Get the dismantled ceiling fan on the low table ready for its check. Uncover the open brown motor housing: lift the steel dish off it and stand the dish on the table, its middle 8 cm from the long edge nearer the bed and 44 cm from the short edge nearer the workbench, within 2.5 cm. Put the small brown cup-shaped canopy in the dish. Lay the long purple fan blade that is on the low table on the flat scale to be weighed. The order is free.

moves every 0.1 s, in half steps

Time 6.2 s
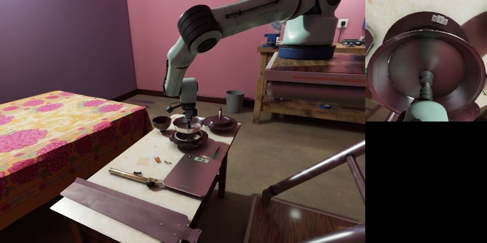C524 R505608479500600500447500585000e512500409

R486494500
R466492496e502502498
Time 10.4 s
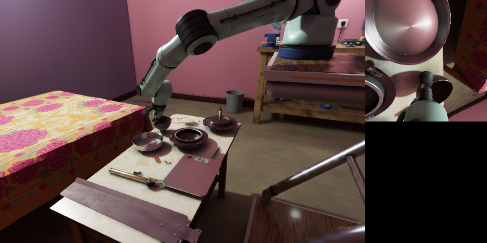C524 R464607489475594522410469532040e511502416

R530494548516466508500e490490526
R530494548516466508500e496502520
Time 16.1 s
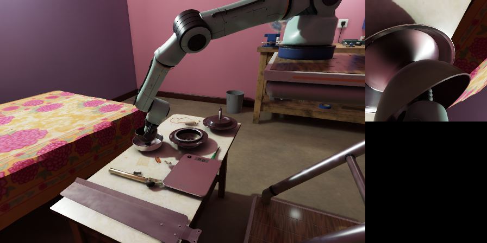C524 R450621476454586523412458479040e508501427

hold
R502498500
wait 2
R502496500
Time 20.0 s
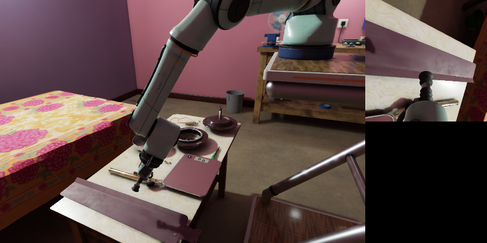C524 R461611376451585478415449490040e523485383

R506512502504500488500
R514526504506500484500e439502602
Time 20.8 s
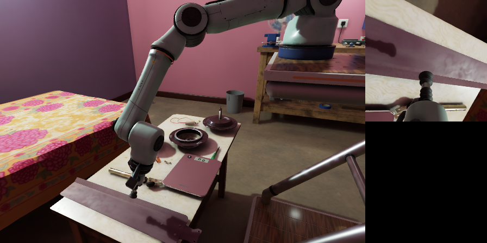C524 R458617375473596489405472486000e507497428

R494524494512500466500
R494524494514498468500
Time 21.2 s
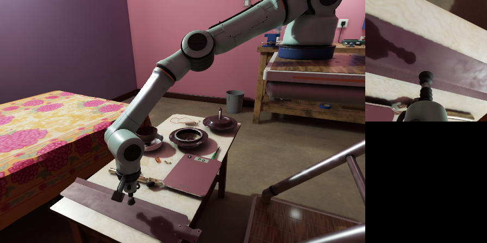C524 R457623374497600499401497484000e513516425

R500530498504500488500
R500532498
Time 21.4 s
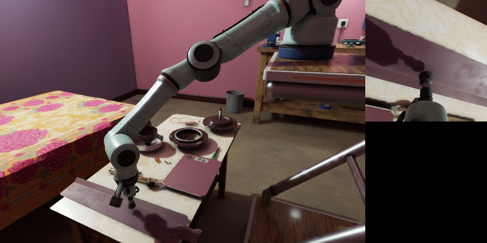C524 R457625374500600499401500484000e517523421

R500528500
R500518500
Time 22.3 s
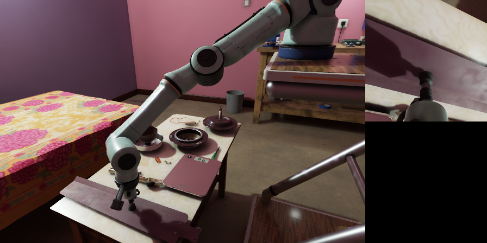C524 R457628374500600500401500484000e518525419

R500442502
R502452502
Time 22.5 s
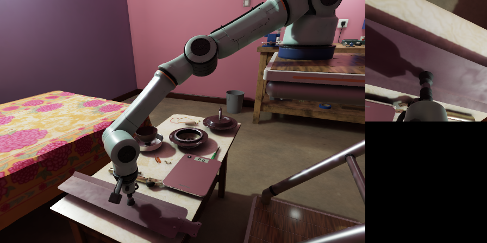C524 R457621374499600500401499484000e514517423

R502468500
hold
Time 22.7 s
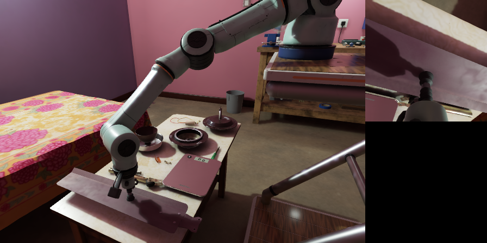C524 R457618374500600499401500484000e512514425

hold
hold
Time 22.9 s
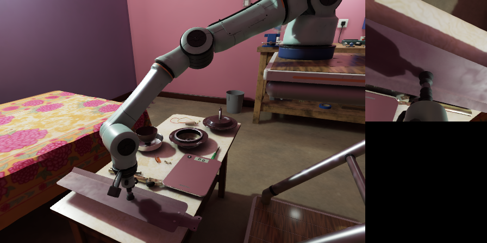C524 R457617374500600500401500484000e512514425

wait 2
R500496498
hold
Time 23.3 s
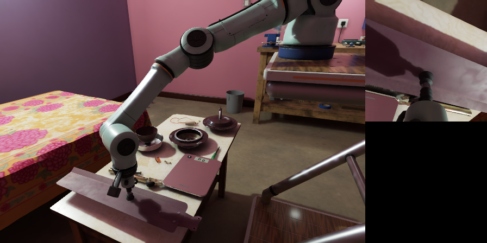C524 R457617374500600500401500484000e512514425

hold
R514490508
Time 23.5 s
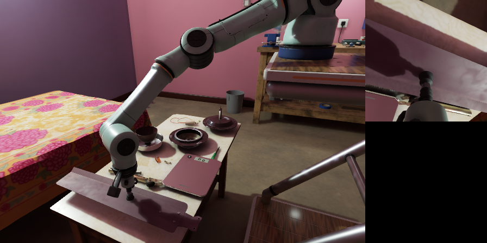C524 R457617374500600500401500484000e512514425

R532480518
R554474534
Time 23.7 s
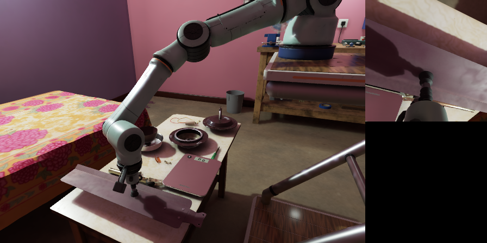C524 R460615376499600499401499484000e510509429

R576476549
R588482557
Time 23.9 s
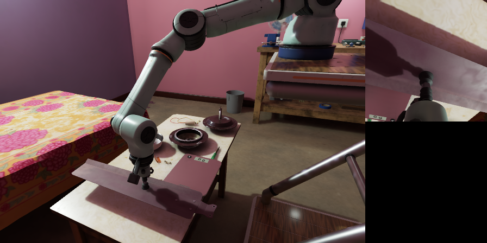C524 R470613382499600499401499484000e507500436

R594492559e486436542
R596498559
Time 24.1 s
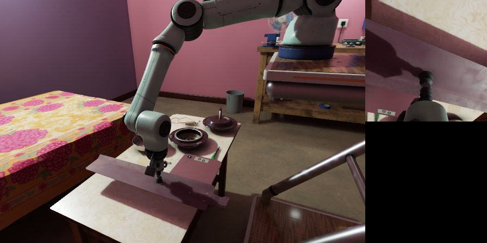C524 R480612389499600499401499484000e505493441

R594500559
R594500559
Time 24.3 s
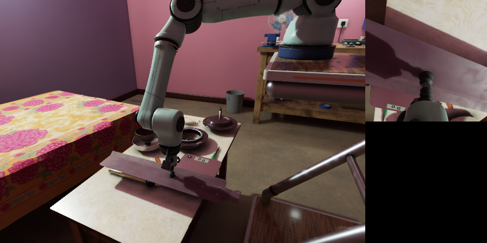C524 R488613393499600499401499484000e504487444

R594500559
R594500559
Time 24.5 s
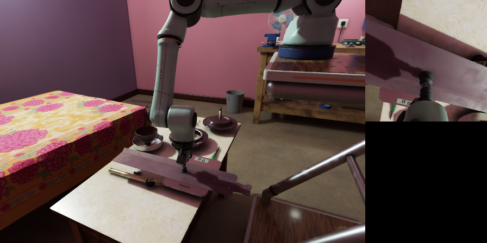C524 R501613402499600499401499484000e504482444

R588504555
R566524540
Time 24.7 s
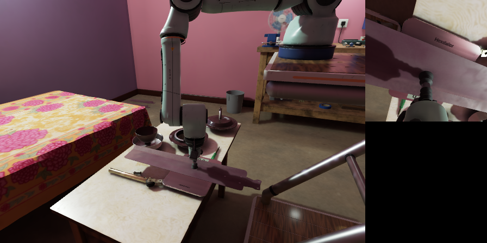C524 R510614407500600499401499484000e504479441

R540544524e502528464
R520546510502500500500e502538476
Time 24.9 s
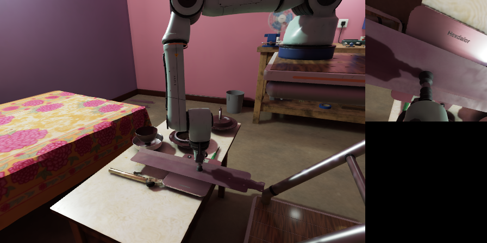C524 R513618409500600499401500484000e504482437

R506536502e502534488
R500526500e502526494
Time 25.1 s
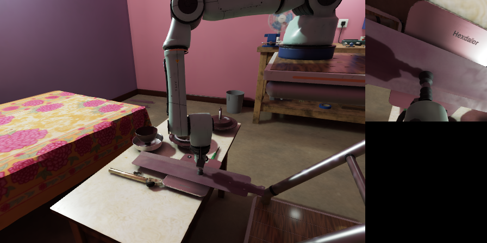C524 R513624409500600500401500484000e504486436

R500518500e502520496
R500508500e502510498
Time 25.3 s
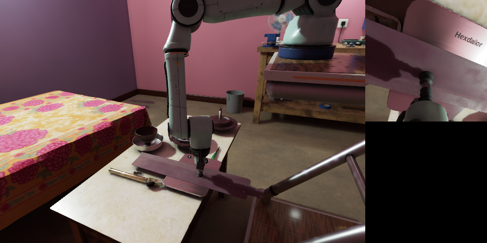C524 R513625409500600500401500484000e505488436

Re500504500
hold
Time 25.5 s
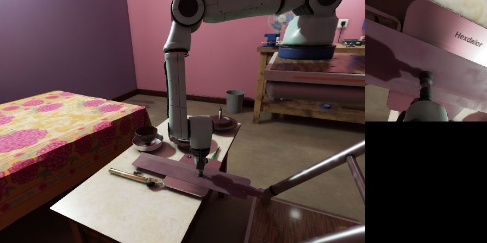C524 R513625409500600500401500484000e505488436

hold
R502502500500500500530
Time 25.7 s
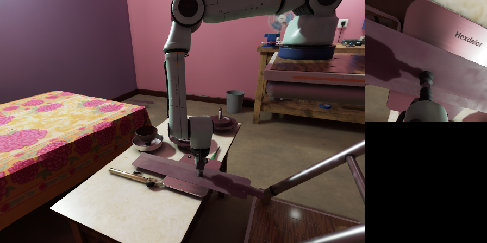C524 R513625409500600500401500484000e505488436

hold
hold
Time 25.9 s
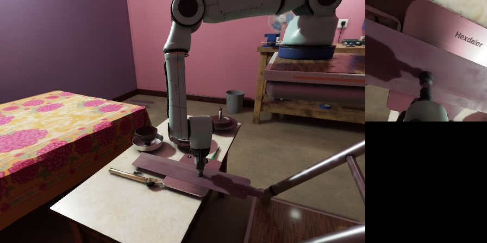C524 R513626409500600500401500484040e505488436

hold
hold
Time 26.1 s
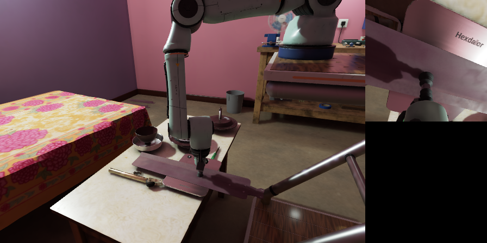C524 R513626409500600500401500484040e505488436

hold
hold
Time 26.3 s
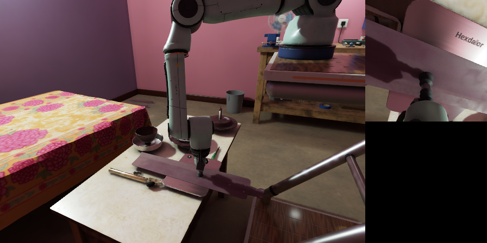C524 R513626409500600500401500484040e505488436

hold
R502490500
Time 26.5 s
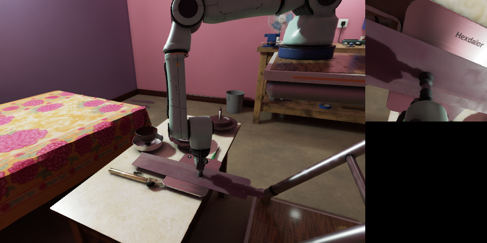C524 R513626409500600500401500484040e505488436

R500478500
R500462500498500506500
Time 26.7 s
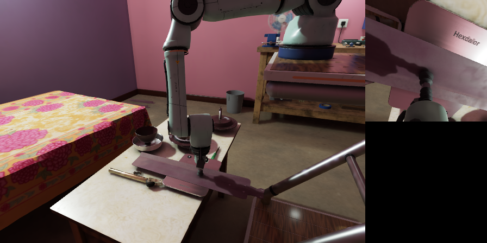C524 R513623409499600500401499485040e504486436

R502446500496500514500
R504434500494500522500
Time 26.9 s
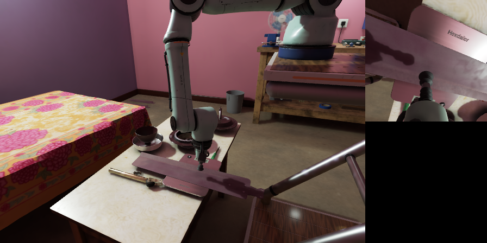C524 R513618409495600498401495484040e504480433

R498424502492500528500
R490420502490500532500
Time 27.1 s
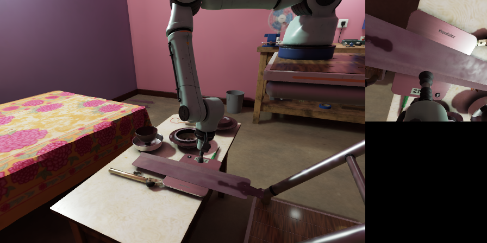C524 R513608410482598494403481485040e504475442

R482420504490500534500
R480422508492500532500
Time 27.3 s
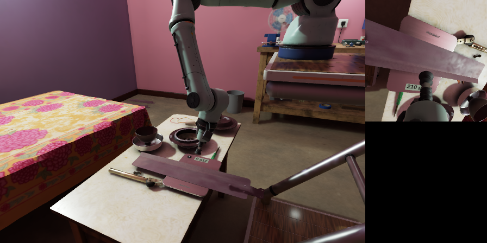C524 R511599410470595490406469486040e504471451

R482430510492500528500
R484444508492500524500e510478552
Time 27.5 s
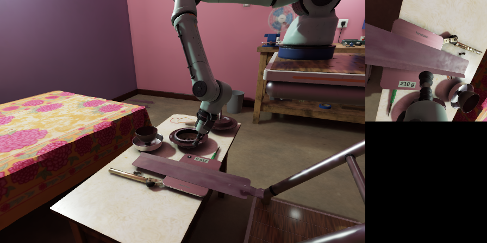C524 R509592412461591488410459487040e505467457

R488460504496500516500e508488536
R494476502498500510500e504492518
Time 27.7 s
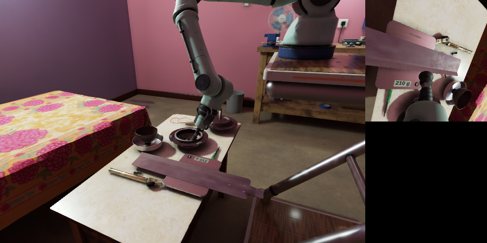C524 R507588412456589486412455488040e506465461

hold
R502496502
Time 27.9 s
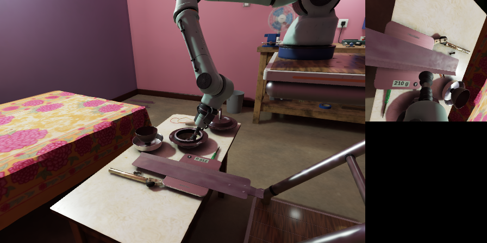C524 R507588412455588486412454488040e506465462

R502498500
hold
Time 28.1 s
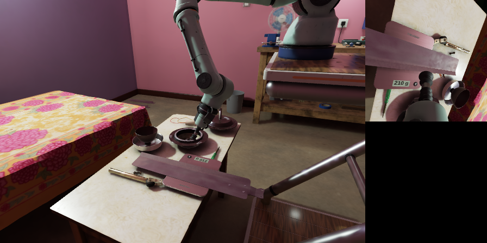C524 R507588412455588486412454488040e507465462

hold
R502498500
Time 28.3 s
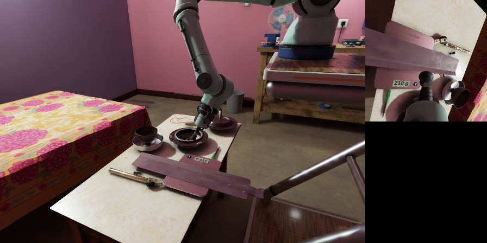C524 R507588412455588486412454488040e506465462

hold
hold
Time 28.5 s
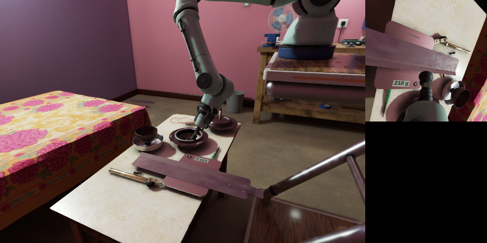C524 R507588412455588486412454488040e506465462

hold
hold
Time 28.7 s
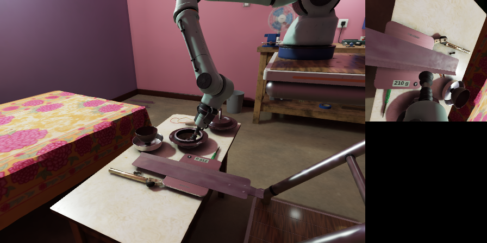C524 R507588412455588486412454488040e506465462

done
